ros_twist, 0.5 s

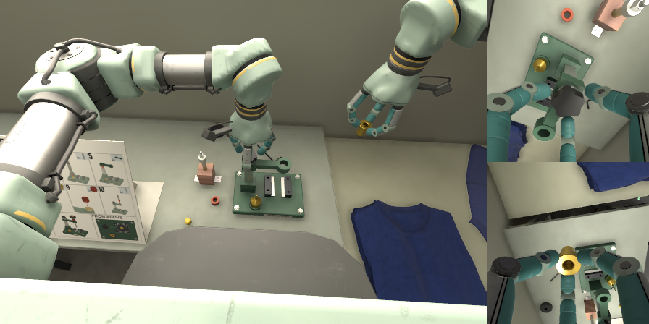R 486 -268 254, 0 0 -100, -77 64 0, 24, tips 0 -20 146, 18 10 146, -17 10 147. L 426 5 191, 0 0 -100, 56 83 0, 45, tips 0 31 146, 27 -15 146, -27 -16 147. Base. Head 3 56. Camera 98 2 650, 55 3 -83, 5 -100 0

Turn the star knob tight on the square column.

right_twist: {linear: {x: 0.000, y: 0.000, z: 0.000}, angular: {x: 0.00, y: 0.00, z: 0.00}}
right_gripper: {position: 0.009}
right_thumb: {thumb_x: 0.000, thumb_y: 0.000, thumb_z: 0.000}
right_index: {index_x: -0.002, index_y: -0.002, index_z: -0.002}
right_middle: {middle_x: -0.003, middle_y: -0.001, middle_z: 0.000}
left_twist: {linear: {x: -0.002, y: -0.001, z: 0.000}, angular: {x: 0.01, y: -0.01, z: 0.24}}
left_gripper: {position: 0.040}
left_thumb: {thumb_x: 0.000, thumb_y: -0.008, thumb_z: 0.002}
left_index: {index_x: -0.008, index_y: 0.006, index_z: 0.001}
left_middle: {middle_x: 0.011, middle_y: 0.008, middle_z: 0.001}
cmd_vel: {linear: {x: 0.000, y: 0.000}, angular: {z: 0.000}}
head: {pan: 0.00, tilt: 0.00}
